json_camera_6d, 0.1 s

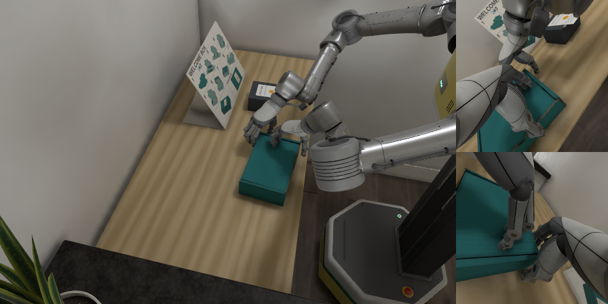R 126 -52 1334, -10 71 70, -81 35 -47, 66, tips 12 10 134, 25 92 136, 7 92 135, -12 92 131. L 228 -22 1263, 4 69 72, 80 41 -44, 94, tips 10 3 134, 25 -105 135, 6 -109 134, -11 -105 131. Base. Camera 1806, 0 -66 -75
{"right": {"position": [0.126, -0.052, 1.334], "rotation": [0.582, 0.611, -0.537, -0.807, 0.354, -0.473], "gripper": 0.066, "thumb": [0.012, 0.010, 0.134], "index": [0.025, 0.092, 0.136], "middle": [0.007, 0.092, 0.135], "ring": [-0.012, 0.092, 0.131]}, "left": {"position": [0.228, -0.022, 1.263], "rotation": [0.595, -0.599, 0.536, 0.803, 0.406, -0.437], "gripper": 0.094, "thumb": [0.010, 0.003, 0.134], "index": [0.025, -0.105, 0.135], "middle": [0.006, -0.109, 0.134], "ring": [-0.011, -0.105, 0.131]}, "base": [0.000, 0.000, 0.000]}

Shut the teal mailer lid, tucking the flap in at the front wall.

{"right": {"position": [0.126, -0.052, 1.334], "rotation": [0.583, 0.610, -0.537, -0.807, 0.355, -0.473], "gripper": 0.065, "thumb": [0.012, 0.010, 0.134], "index": [0.025, 0.091, 0.136], "middle": [0.007, 0.092, 0.135], "ring": [-0.012, 0.092, 0.131]}, "left": {"position": [0.229, -0.016, 1.267], "rotation": [0.596, -0.600, 0.534, 0.800, 0.388, -0.457], "gripper": 0.093, "thumb": [0.010, 0.003, 0.134], "index": [0.025, -0.105, 0.135], "middle": [0.007, -0.106, 0.136], "ring": [-0.011, -0.105, 0.131]}, "base": [0.000, 0.000, 0.000]}
